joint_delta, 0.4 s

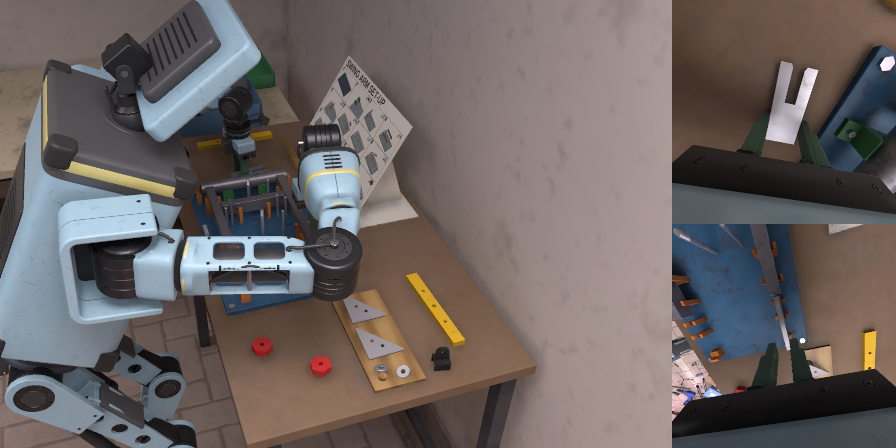R joints 113 20 -78 102 -92 101 -9, 462 -44 138, -1 1 -100, 100 0 -1, 18. L joints 91 83 -78 122 79 -79 50, 383 411 12, 0 0 -100, 18 -98 0, 39. Torso joints 396. Base. Camera 96 -1186 1036, 27 76 -60, 95 -32 2

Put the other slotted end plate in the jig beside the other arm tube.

R500500500501500500500500 L537510545517552436488461 B500500500
